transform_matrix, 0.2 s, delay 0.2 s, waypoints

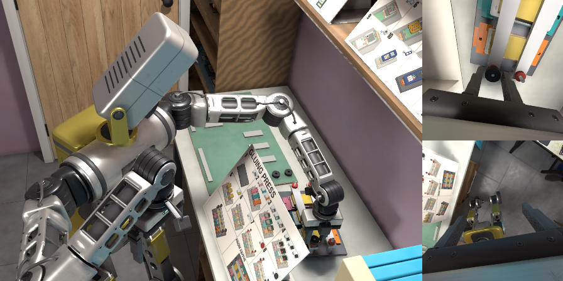R 307 -150 419, 0 0 -100, 0 -100 0, 110. L 512 331 81, 0 0 -100, 74 68 0, 36. Base. Camera 710 -574 1211, -42 62 -66, 80 60 5
right matrix: 1.000 0.000 0.000 0.307 0.000 -1.000 0.000 -0.150 0.000 0.000 -1.000 0.419; gripper: 0.110
left matrix: -0.677 0.736 0.002 0.512 0.736 0.677 0.002 0.331 0.000 0.003 -1.000 0.081; gripper: 0.036
base: 0.000 0.000 0.000

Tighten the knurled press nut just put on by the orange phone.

left matrix: -0.513 0.858 0.002 0.512 0.858 0.513 0.002 0.330 0.000 0.003 -1.000 0.080; gripper: 0.025
